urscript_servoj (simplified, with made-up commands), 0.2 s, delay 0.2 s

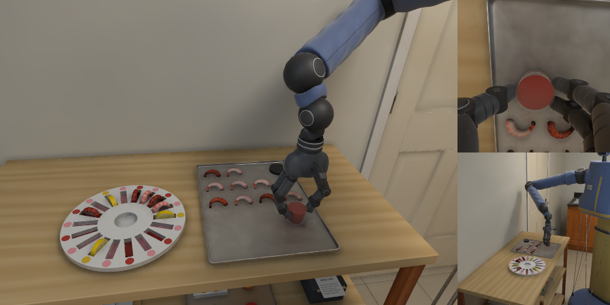R joints 69 56 -107 129 -69 -31 124, 448 -280 46, 0 1 -100, 81 58 1, 45, tips 0 -34 176, 15 34 178, -15 33 178. Torso joints 947. Base. Camera 343 381 567, 37 -79 -49, -89 -45 3
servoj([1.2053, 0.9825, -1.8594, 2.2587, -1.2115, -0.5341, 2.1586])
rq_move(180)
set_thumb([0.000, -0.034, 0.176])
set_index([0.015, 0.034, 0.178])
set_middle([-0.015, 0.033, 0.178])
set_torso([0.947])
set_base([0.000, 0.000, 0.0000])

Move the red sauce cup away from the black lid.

servoj([1.2048, 0.9834, -1.8589, 2.2567, -1.2099, -0.5329, 2.1553])
rq_move(168)
set_thumb([0.000, -0.038, 0.177])
set_index([0.015, 0.038, 0.178])
set_middle([-0.015, 0.037, 0.178])
